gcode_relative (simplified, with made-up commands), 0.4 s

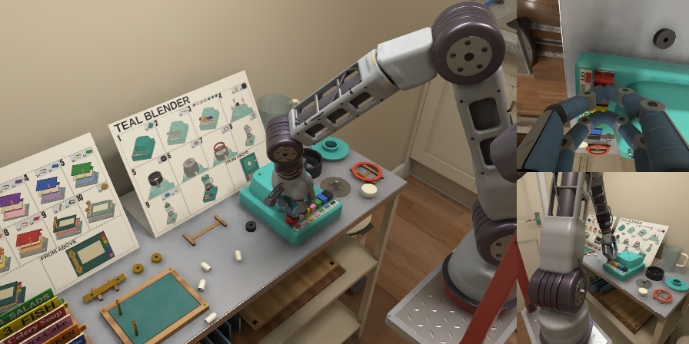R 711 195 92, 4 -29 -96, 99 15 0, 0, tips 18 -3 146, 18 7 146, -18 5 147, -18 -5 147. Base. Camera 139 881 924, 56 -54 -63, -68 -73 2

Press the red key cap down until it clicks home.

G91 G1 X-0.1 Y0.1 Z9.4
